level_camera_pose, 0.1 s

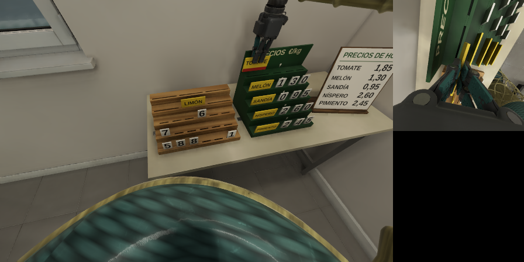R 262 306 623, -1 100 -1, 21 -1 -98, 4. Base. Head 18 53. Camera 601, 0 80 60, 100 0 0
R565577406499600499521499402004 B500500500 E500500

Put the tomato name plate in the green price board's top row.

R572578409500600499521500402000
